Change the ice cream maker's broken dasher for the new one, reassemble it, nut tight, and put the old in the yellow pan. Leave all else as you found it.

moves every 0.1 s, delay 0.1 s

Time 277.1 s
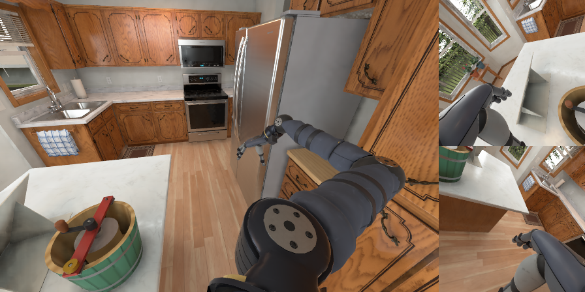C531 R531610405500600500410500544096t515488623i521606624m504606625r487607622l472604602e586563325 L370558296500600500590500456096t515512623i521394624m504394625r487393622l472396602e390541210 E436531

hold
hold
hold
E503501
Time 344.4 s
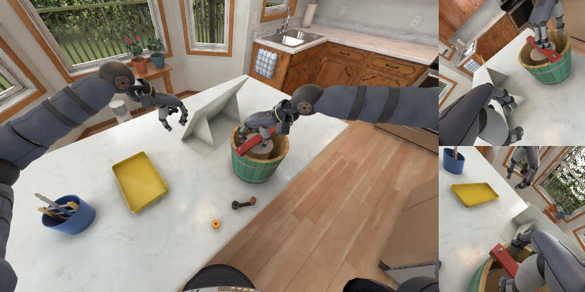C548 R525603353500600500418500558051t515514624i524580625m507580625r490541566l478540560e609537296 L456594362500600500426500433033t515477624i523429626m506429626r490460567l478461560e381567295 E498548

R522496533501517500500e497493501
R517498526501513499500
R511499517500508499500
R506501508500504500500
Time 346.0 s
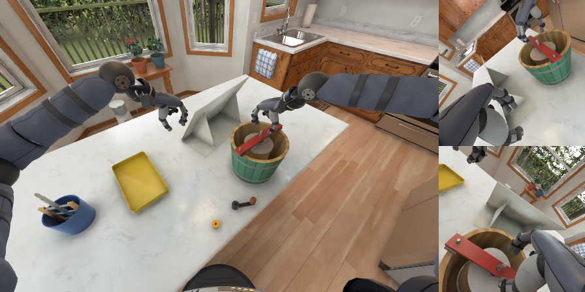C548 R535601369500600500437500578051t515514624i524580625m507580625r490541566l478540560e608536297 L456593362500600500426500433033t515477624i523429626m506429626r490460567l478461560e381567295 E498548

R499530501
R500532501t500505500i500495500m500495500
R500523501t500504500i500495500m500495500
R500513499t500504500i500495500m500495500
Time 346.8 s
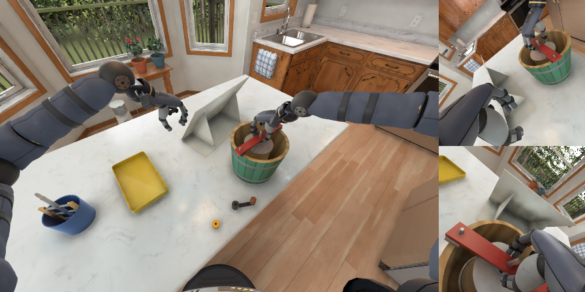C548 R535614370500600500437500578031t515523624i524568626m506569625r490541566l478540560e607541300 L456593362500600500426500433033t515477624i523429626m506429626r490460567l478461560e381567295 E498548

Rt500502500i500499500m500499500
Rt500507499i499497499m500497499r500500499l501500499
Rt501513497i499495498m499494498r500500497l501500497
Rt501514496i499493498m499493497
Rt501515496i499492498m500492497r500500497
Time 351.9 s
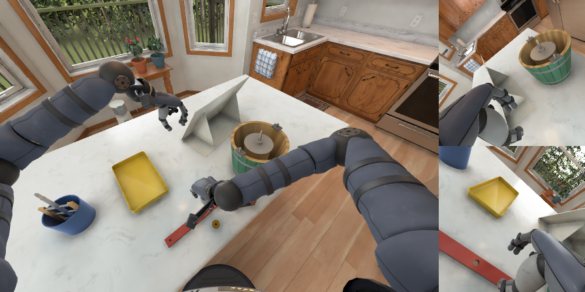C548 R481641316500600501434499575055t515511624i524581625m507581625r490541563l478540556e572574318 L456593362500600500426500433033t515477624i523429626m506429626r490460567l478461560e381567295 E498548

R528465527499496499500r500500502
R527464528499496500500e532460489
R527464528500496500500r500500502l500500502e531461486 Le500500500
R528465528500496500500e530465483
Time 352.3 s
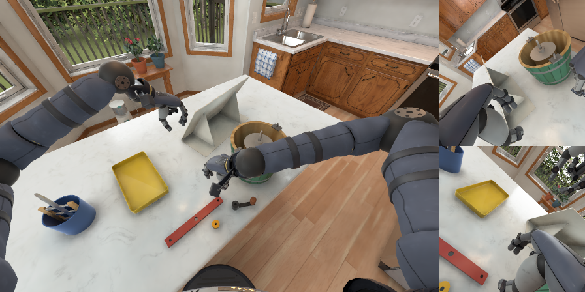C548 R493626328500600500429500570055t515511624i524581625m507582625r490541565l478540558e587558315 L456594362500600500426500433033t515477624i523429626m506429626r490460567l478461560e381567295 E498548

R529465528500496500500l501500501e527469481
R530467529500496500500l501499501
R531471531500496499500
R533476533500496499500
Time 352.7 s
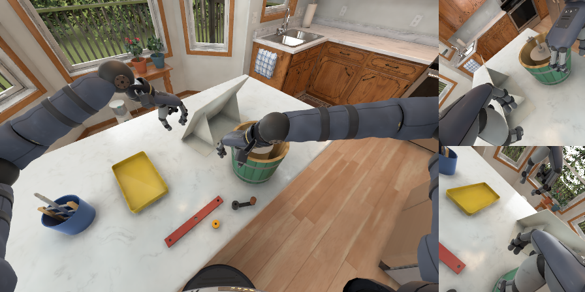C548 R506611341500600500425500566055t515511624i524581625m507582625r490541566l479539560e599544307 L456593362500600500426500433033t515477624i523429626m506429626r490460567l478461560e381566295 E498548

R535480534500495500500
R536485535500495500500
R537490536500495500500
R536494535500495500500
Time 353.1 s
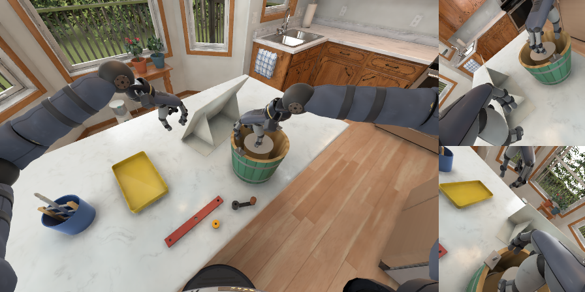C548 R519603354500600501421500561055t515511624i524581625m507582625r490541566l479539560e607541300 L456593362500600500426500433033t515477624i523429626m506429626r490460567l478461560e381566295 E498548

R534495533500495500500
R526497525500496499500e500504501
R517498517500497499500e499500501
R508499508
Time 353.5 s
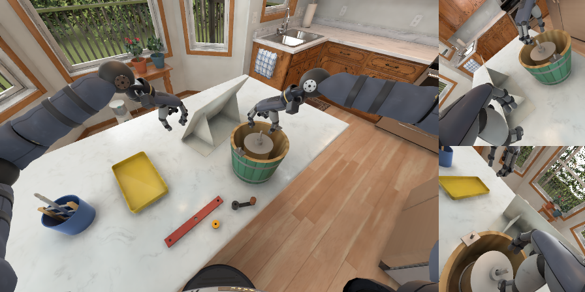C548 R534601368500600500417500555055t515511624i524581625m507582625r490541566l479539560e609544298 L456593362500600500426500433033t515477624i523429626m506429626r490460567l478461560e381567295 E498548

hold
hold
hold
R500514499t500504500i500496500m500496500
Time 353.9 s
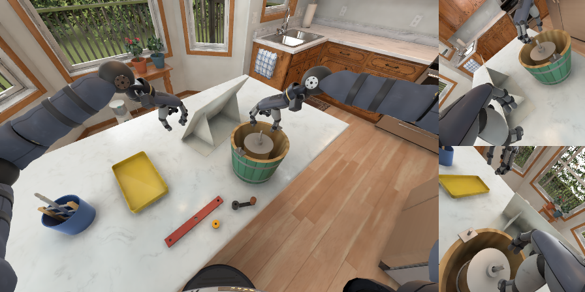C548 R535601369500600500416500555055t515511624i524581625m507582625r490541566l479539560e609544299 L456593362500600500426500433033t515477624i523429626m506429626r490460567l478461560e381566295 E498548

R500528499t500505500i500495500m500495500
R500537499t500505500i500495500m500495500
R500537500t500504500i500495500m500495500
R500531500t500504500i500495500m500495500
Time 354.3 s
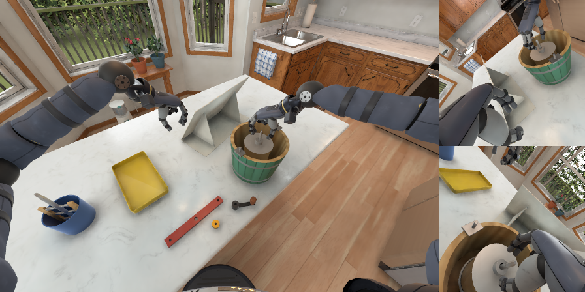C548 R535611369500600500416500555046t515516624i524577625m507577625r490541566l479539560e608548300 L456593362500600500426500433033t515477624i523429626m506429626r490460567l478461560e381566295 E498548

R500520500t500504500i500495500m500495500e498505502
R500510500t500504500i500495500m500495500
Rt500504500i500495500m500495500
Rt500504500i500495500m500495500
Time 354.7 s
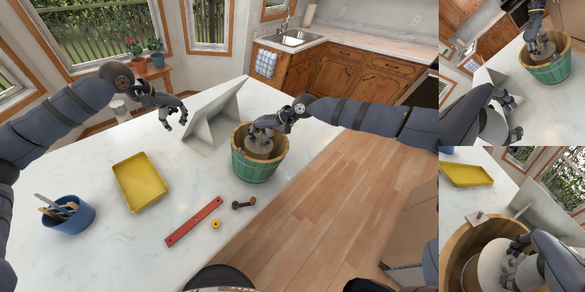C548 R535621369500600500416500555035t515521624i524570625m506570625r490541566l479539560e607552301 L456593362500600500426500433033t515477624i523429626m506429626r490460567l478461560e381567295 E498548

Rt500505500i500495500m500495500
Rt500505500i500495500m500499500
Rt500505500i500495500m500501500
R500500499t500504499i500498499m500497499r500500499
Rt500509497i499496498m500494498r500500497l500501498
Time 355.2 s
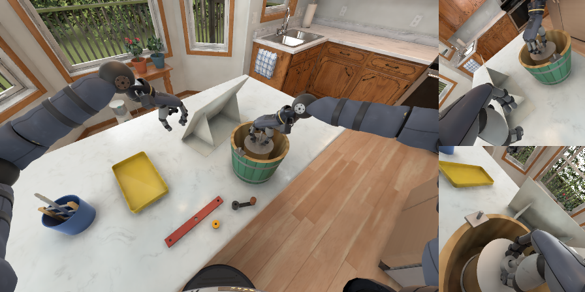C548 R535620369500600500416500555027t515525625i524565626m507568626r490541566l479539560e607552301 L456594362500600500426500433033t515477624i523429626m506429626r490460567l478461560e381567295 E498548

Rt501510497i499495498l501500497
Rr500500497l501500497
Rt501510498i499494499m499495499r500500497l501500497
Rr500500497
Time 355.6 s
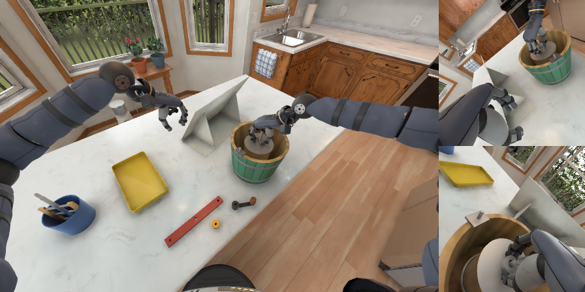C548 R535621369500600500416500555025t515525624i524565625m507566625r490541563l479539557e607552301 L456594362500600500426500433033t515477624i523429626m506429626r490460567l478461560e381567295 E498548

R500499500t501511498r500500497l500500498
R500494500m500495498r500500497l500500498
R500487500t501512497l500500498
R500476500t501512497i499493498m500494498r500501497l500501498
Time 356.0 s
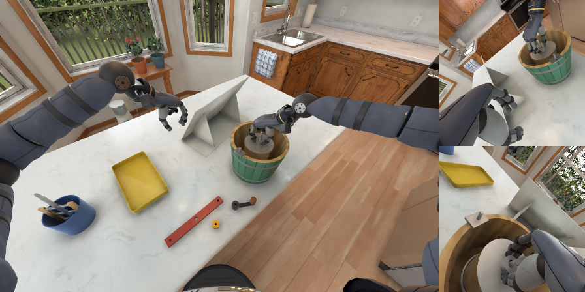C548 R535620369500600500416500555024t515526624i524565626m506565626r490540560l479539554e607552300 L456594362500600500426500433033t515477624i523429626m506429626r490460567l478461560e381567295 E498548

R500467499t501513497l500501498
R500456499
R497452499t501514497i499492498r499501499l500501499e500478497
R482462495500503500500
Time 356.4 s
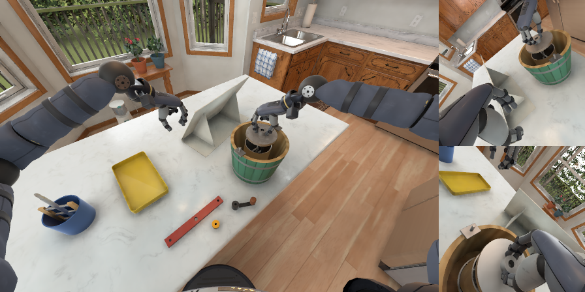C548 R535604369500600500416500555024t515526624i524565626m506565626r490541557l479540552e609547299 L456593362500600500426500433033t515477624i523429626m506429626r490460567l478461560e381567295 E498548

R465478490500505500500r499501499l500501499
R453495487500507500500m500493497r500501499
R448505487500508500500
R447511485500508500500e469487521
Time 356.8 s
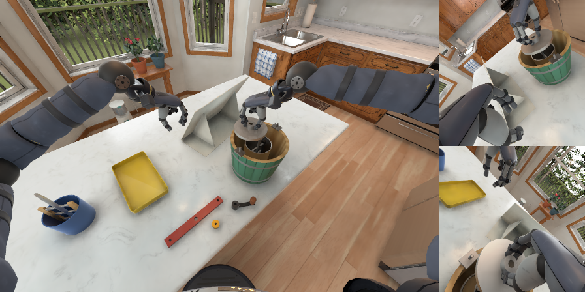C548 R523596366500600500420500560024t515526624i524564626m506565626r490542556l478541551e604539302 L456593362500600500426500433033t515477624i523429626m506429626r490460567l478461560e381566295 E498548

R448512485500508500500e466488521
R448514485500508501500e464493521
R450518485500508501500e461499521
R457527487500507500500
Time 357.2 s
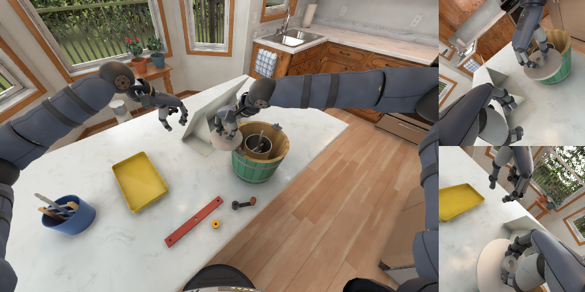C548 R500602359500600500428500569024t515526624i524564626m506565625r490543556l478542551e589535311 L456594362500600500426500433033t515477624i523429626m506429626r490460567l478461560e381567295 E498548

R466537490500506500500
R473545493500505501500
R478549493500504501500e476532512
R481551494500503500500e475533510
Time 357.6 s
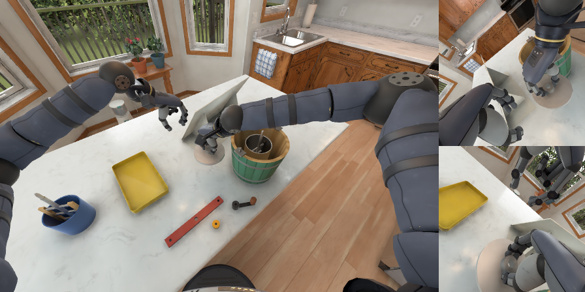C548 R484617355500600500434500575024t515526624i524564626m506565625r490543556l478542551e575542319 L456594362500600500426500433033t515477624i523429626m506429626r490460567l478461560e381567295 E498548

R482551494500503500500e476536507 Le500501500
R482552494501503500500e478538504
R483551495501503500500e479541501
R486547496e480536499
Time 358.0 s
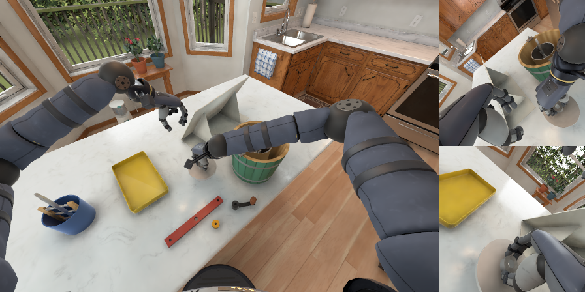C548 R476639352500600500438501578024t515526624i524564626m506565625r490543556l478542551e564557322 L456594362500600500426500433033t515477624i523429626m506429626r490460567l478461560e381567295 E498548

R491544496500502500500
R496532498
R498520499
R500510500
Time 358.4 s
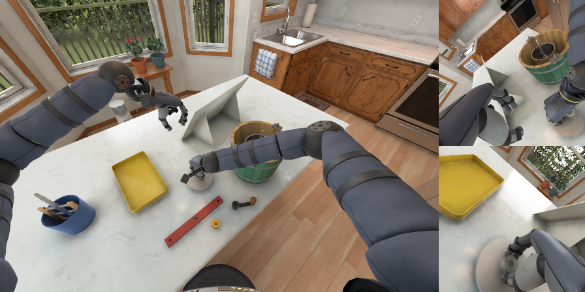C548 R471657351501600500440501580024t515526624i524564626m506565625r490543556l478542551e557571321 L456593362500600500426500433033t515477624i523429626m506429626r490460567l478461560e381566295 E498548

Rt502514496i498492497m500494498
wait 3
Rt502511498i499494499m500496499
Rt501504500i500498500m500499500
R501494500t500499500i500501500m500501500
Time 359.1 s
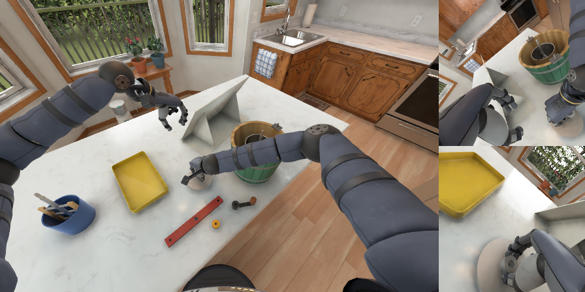C548 R471660351500600500440500580024t515526624i524564625m506565625r490543556l478542551e556573321 L456593362500600500426500433033t515477624i523429626m506429626r490460567l478461560e381567295 E498548

R501487500t500498500i500502500m500502500
R502477501t500497499i500503499m500503499e505483503
R505469502t500497500i500503500m500503500e508475504
R512462505t500499500i500504500m500504500r500498503l500499501e515469503
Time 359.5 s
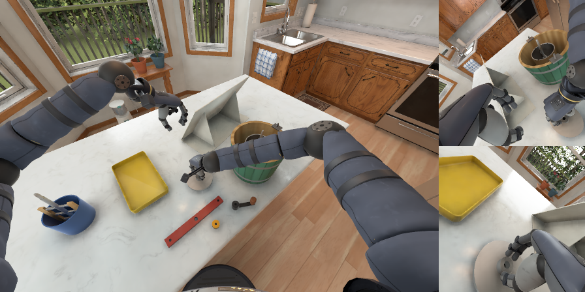C548 R471655351500600500440500580028t515523624i524567625m506567625r490543556l478542551e558570321 L456593362500600500426500433033t515477624i523429626m506429626r490460567l478461560e381567295 E498548

R519458507r500498506l501498505
R525455510r500498506l500499504
R528455511r500500503l500499503
R528455512r500500502l500500502e529463492
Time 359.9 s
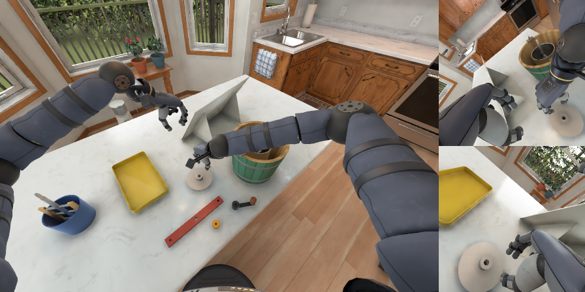C548 R479637354500600500440500580033t515522624i524570625m506571625r490540561l478540555e567557322 L456594362500600500426500433033t515477624i523429626m506429626r490460567l478461560e381567295 E498548

R528456512r500500502e527465490
R530457512l501500502e529469487
R532458513r500500502e529473485 L503500500
R537464515r500500502l500500502e530478483 L517502501
